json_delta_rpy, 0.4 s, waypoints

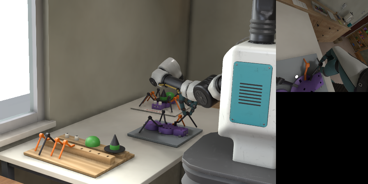R 409 -642 98, 2 3 -100, -77 -63 -4, 3, tips 16 35 124, 16 60 125, 7 45 62, -10 42 56, -22 42 51. Base. Camera -240 1175 663, 43 -87 -24, -89 -45 3

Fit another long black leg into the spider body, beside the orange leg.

{"arm": {"position": {"x": 0.2, "y": -0.1, "z": -2.6}, "grip": 0.00, "thumb": {"thumb_x": 1.3, "thumb_y": 8.5, "thumb_z": -2.5}, "index": {"index_x": 1.3, "index_y": -8.4, "index_z": -2.3}, "middle": {"middle_x": 0.0, "middle_y": -0.5, "middle_z": 0.2}, "ring": {"ring_x": -0.2, "ring_y": 0.2, "ring_z": -0.2}, "little": {"little_x": 0.5, "little_y": 0.0, "little_z": -0.1}}, "base": {"forward": 0.0, "left": -0.1, "turn_left": 0.0}}
